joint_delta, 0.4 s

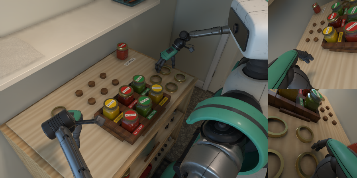R joints 93 75 -110 85 131 -46 -73, 488 -373 39, 0 1 -100, 50 87 1, 94, tips 15 -7 124, 24 101 125, 6 103 125, -10 40 66, -22 39 60. L joints 79 89 -71 110 107 -56 -30, 463 339 189, 0 0 -100, -71 71 0, 90, tips 15 6 124, 24 -99 126, 6 -99 126, -10 -40 66, -22 -39 59. Torso joints 230. Base. Camera 76 574 812, 41 -60 -69, -81 -59 4

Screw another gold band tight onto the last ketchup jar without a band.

R481490502488511513484461t500515500i500487500m500485500r500500500l500500500 L500499500500500500500499t500500500i500500500m500500500r500500500l501500499
